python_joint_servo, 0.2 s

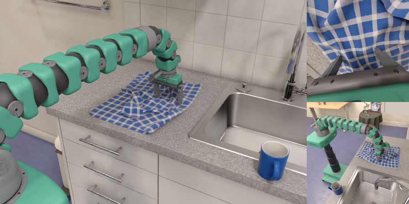R joints 3 30 2 1 0 27 -4, 812 -86 15, 10 -1 -100, 7 100 0, 100. Torso joints 437. Camera -257 -625 713, 74 43 -51, 49 -87 -1
arm.servo_j([0.049, 0.517, 0.043, 0.015, 0.006, 0.477, -0.066])
arm.gripper.move(0.100)
torso.move(0.437)

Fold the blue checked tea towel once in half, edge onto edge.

arm.servo_j([0.055, 0.497, 0.042, 0.028, 0.010, 0.478, -0.083])
arm.gripper.move(0.093)
